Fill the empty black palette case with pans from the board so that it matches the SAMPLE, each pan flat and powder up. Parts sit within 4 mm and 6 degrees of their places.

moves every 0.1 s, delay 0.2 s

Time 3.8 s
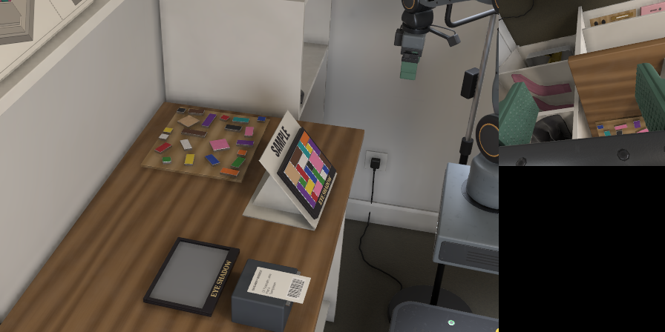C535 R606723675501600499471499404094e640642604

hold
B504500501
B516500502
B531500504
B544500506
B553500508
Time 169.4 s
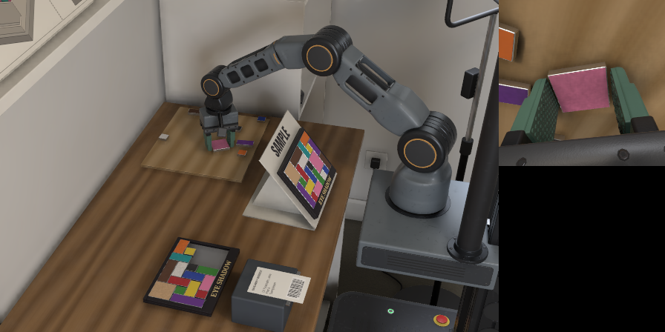C535 R481780670501600500405501470047e546689634

R500500500500500500490
R500500500500500500490
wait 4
R500493498
R500487494500501500500
R499484482500503500500
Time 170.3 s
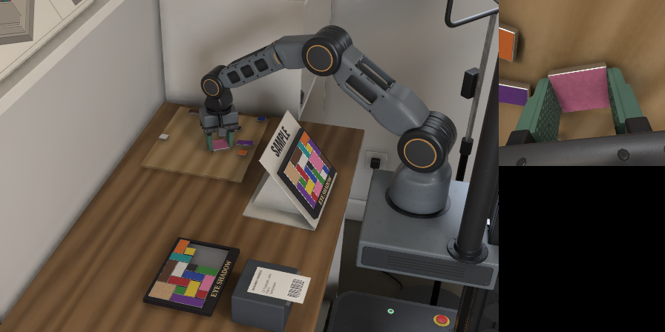C535 R481779670501600500405501470046e546688633

R499486470500504500500
R498488459500506500500
R498490452500507500500
R497492448499507500500
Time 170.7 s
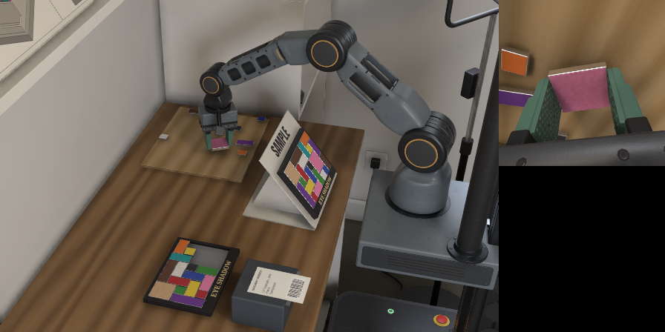C535 R480773658501600500403501476046e548682627

R497494447499507500500
R498496447500508500500
R498497446500508500500
R498497447499508500500
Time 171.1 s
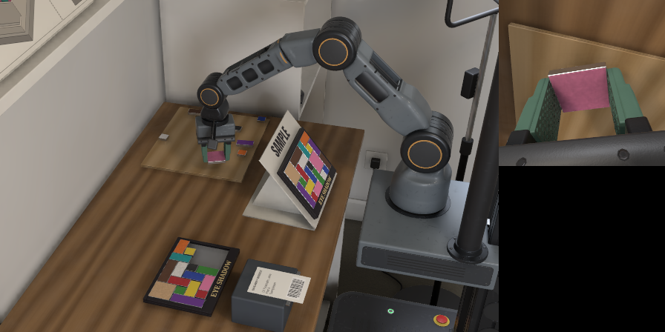C535 R479770636501600500401501487046e549676616

R497498447499508500500
R497498447500507500500
R498500447500507500500
R498501447499507500500
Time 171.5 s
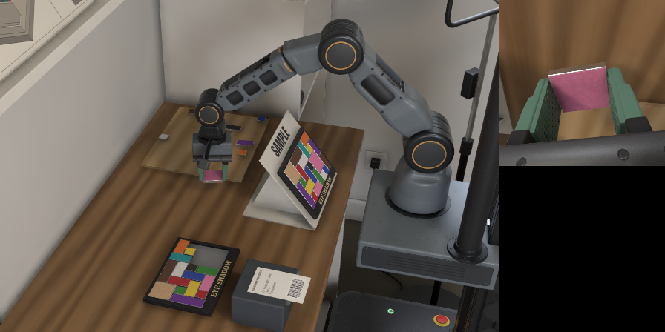C535 R478769613501600501400501498046e550674606

R497501447499508500500
R497501447500508500500
R498502448500507500500
R497503447499507500500
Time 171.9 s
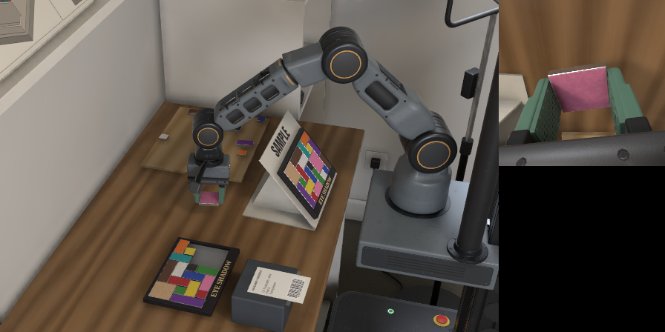C535 R477770590501600501400501510046e549675597

R497504448499508500500
R498506450500507500500
R498506455500506500500
R498507463499505500500
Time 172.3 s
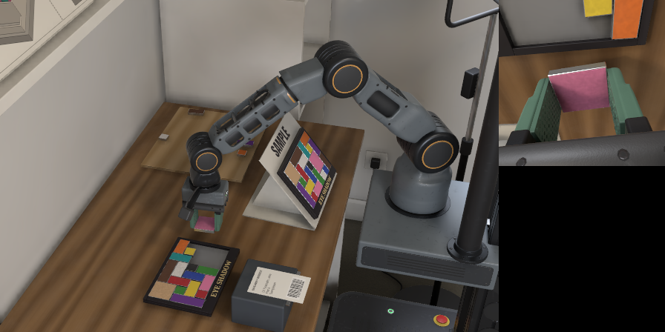C535 R476771568501600501402501521046e547679587

R499509471499504500500
R499509480500503500500
R499508489500502500500
R500505496
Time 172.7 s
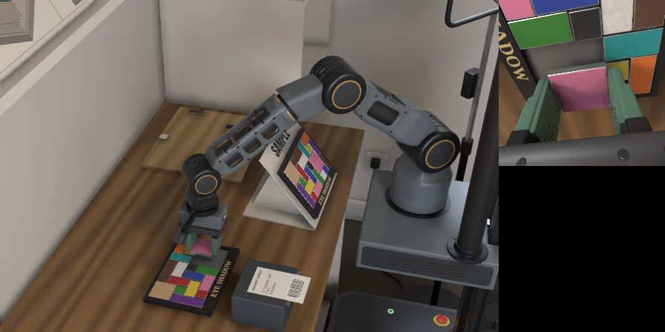C535 R475775555501600501404501527046e545684580

R500502499
hold
hold
hold
R500501500
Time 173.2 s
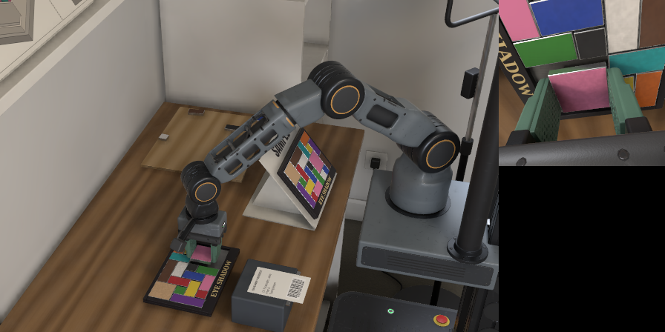C535 R475777554501600500404501528046e545685579

R500503501
R500504500500500501500
R499504500
R498502499
R497501498
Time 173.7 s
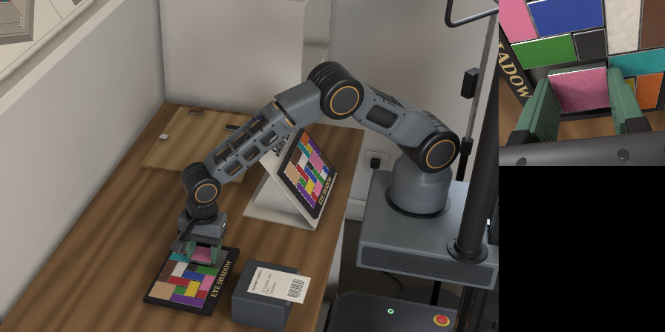C535 R475778554500600500404500528046e544686579

hold
R500500500500500500510
R501499501500500500505
hold
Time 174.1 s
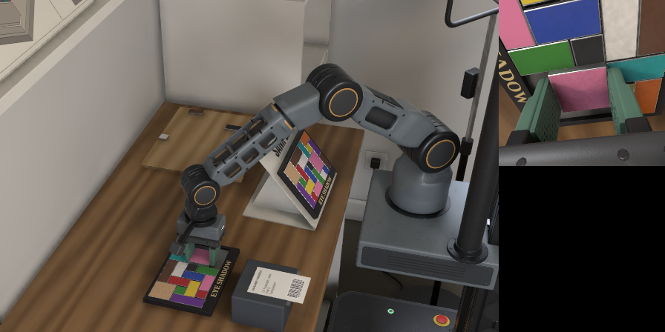C535 R474778553500600501404500528046e544686579

hold
hold
hold
hold
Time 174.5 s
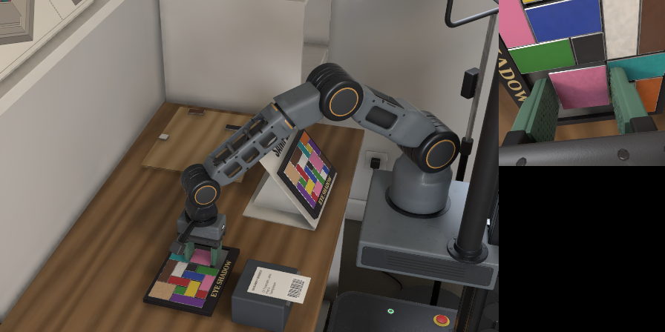C535 R475778553500600501404500528054e544686579

hold
R499494502
R498487506499502500477
R496484517497506501500
R493486528496511501500
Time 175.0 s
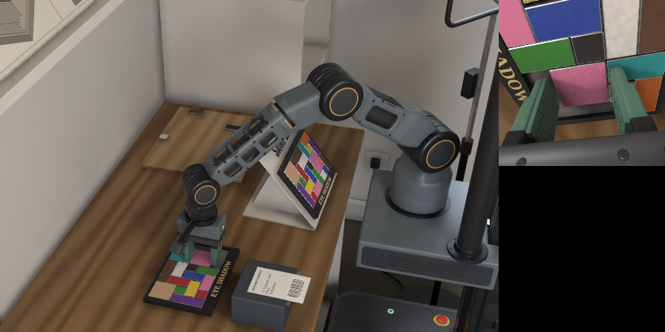C535 R474776554500600500404500528047e545685580

R490488538495514502500
R487490543495516503500
R487492547495517503500
R487493547494517503500
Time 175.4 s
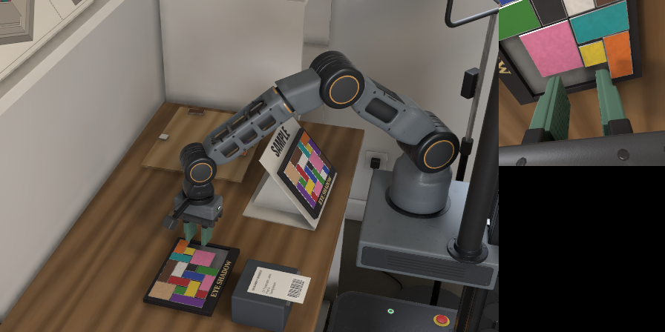C535 R471771567497600494410500544028e545681589

R487495547494517504500
R487496547495517505500
R486496547496517505500
R486496548496517505500
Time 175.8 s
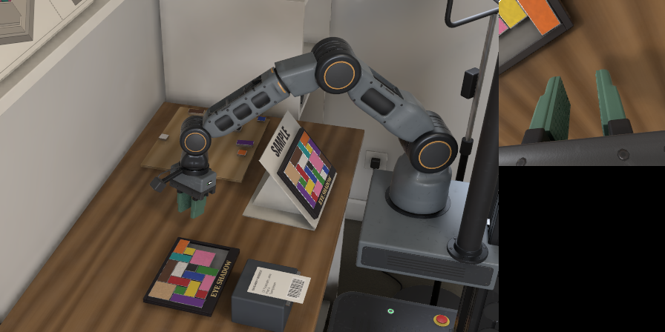C535 R465768587490599487424500565028e546679599

R486497548496517505500
R486498548496518506500
R486499548497517506500
R487499548497517506500
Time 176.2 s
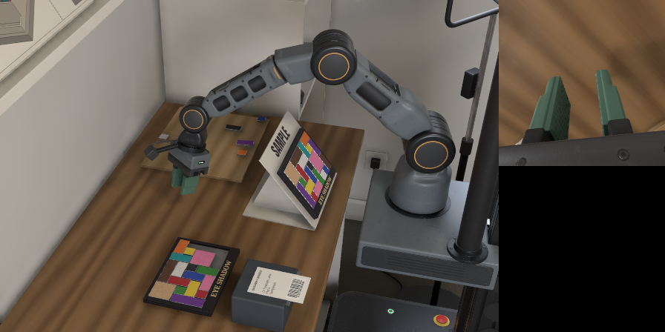C535 R459767607479597485443500582028e545679608

R486499548497517506500
R486499548498517506500
R486500548499517507500
R487501548499518507500
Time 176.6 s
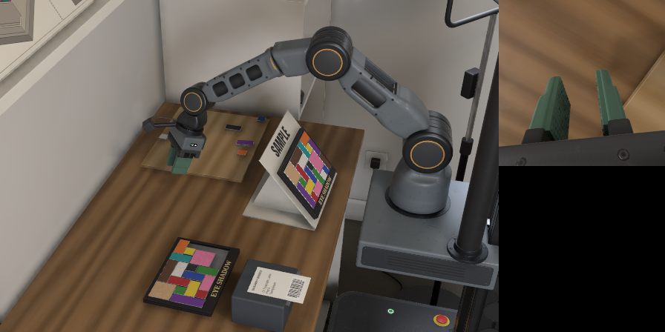C535 R453766628467593487466500594028e544683617

R487501549499518507500
R486501549499517507500
R487502549500517507500
R487503549501517507500
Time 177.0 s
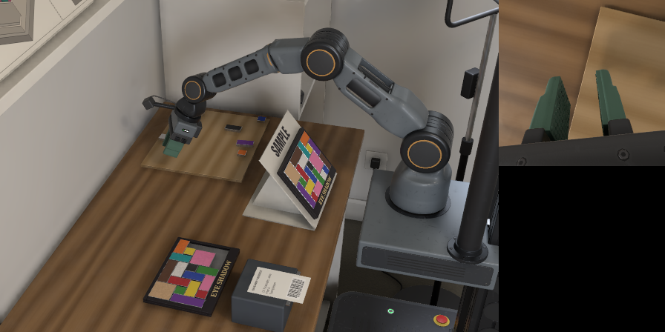C535 R447767648456589496491500600028e542688625

R487505547501516507500
R488506543501515506500
R490506536501513505500
R493507529501510504500
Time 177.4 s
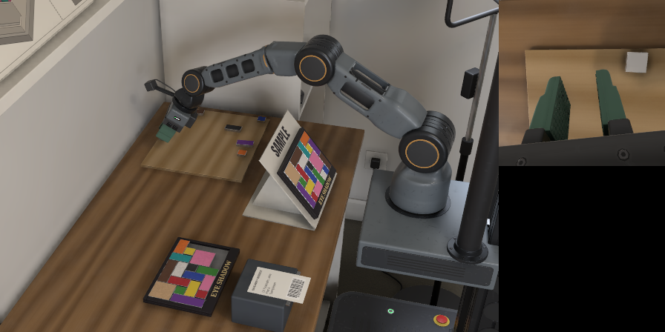C535 R442769669447585508516500599028e540697632

R495508519501507503500
R497508512501504502500
R499505505501502501500
R500502501
